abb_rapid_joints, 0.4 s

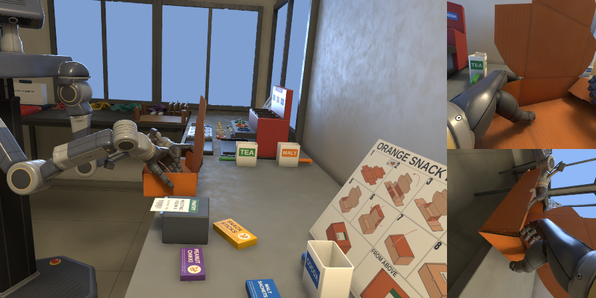R joints -9 53 -13 61 53 -80 -105, 609 82 831, 56 31 -77, -47 88 0, 66, tips 15 5 124, 21 90 125, 4 81 125, -12 77 122, -28 79 109. L joints 18 10 17 96 62 -52 -16, 564 306 812, 63 -56 -53, -78 -45 -45, 49, tips 19 -4 125, 26 -66 125, 4 -71 125, -12 -73 122, -27 -78 109. Torso joints 441. Base. Camera 1125 -782 1204, -35 90 -25, 92 38 6
T_ROB_R: MoveAbsJ [-9.2,53.0,-12.9,61.0,53.2,-80.4,-105.1], vmax, fine, tool0;
T_ROB_R: g_MoveTo 65.9;
T_ROB_R: Set_thumb [15.2,4.7,124.4];
T_ROB_R: Set_index [21.0,90.4,124.9];
T_ROB_R: Set_middle [4.2,80.8,125.2];
T_ROB_R: Set_ring [-12.0,76.9,121.5];
T_ROB_R: Set_little [-27.6,79.2,109.4];
T_ROB_L: MoveAbsJ [18.1,10.2,17.2,95.8,62.1,-52.2,-15.6], vmax, fine, tool0;
T_ROB_L: g_MoveTo 49.5;
T_ROB_L: Set_thumb [19.1,-4.1,125.2];
T_ROB_L: Set_index [25.9,-65.8,124.6];
T_ROB_L: Set_middle [4.1,-71.4,125.3];
T_ROB_L: Set_ring [-12.3,-73.2,121.7];
T_ROB_L: Set_little [-27.3,-77.5,109.2];
Set_torso [440.7];
Set_base [0.0,0.0,0.0];

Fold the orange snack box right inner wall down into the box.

T_ROB_R: MoveAbsJ [-9.5,53.0,-13.1,59.6,53.2,-79.5,-106.5], vmax, fine, tool0;
T_ROB_R: g_MoveTo 55.6;
T_ROB_R: Set_thumb [15.2,12.6,124.4];
T_ROB_R: Set_index [21.0,83.7,126.0];
T_ROB_R: Set_middle [4.0,78.4,124.2];
T_ROB_R: Set_ring [-12.0,79.3,121.6];
T_ROB_R: Set_little [-27.6,81.0,109.4];
T_ROB_L: MoveAbsJ [18.0,10.0,17.1,95.3,62.2,-51.9,-16.3], vmax, fine, tool0;
T_ROB_L: g_MoveTo 49.6;
T_ROB_L: Set_thumb [13.0,-2.9,124.1];
T_ROB_L: Set_index [25.3,-63.2,124.1];
T_ROB_L: Set_middle [4.0,-71.5,125.3];
T_ROB_L: Set_ring [-12.2,-73.1,121.6];
T_ROB_L: Set_little [-27.2,-77.4,109.2];
Set_base [0.1,-0.1,0.0];
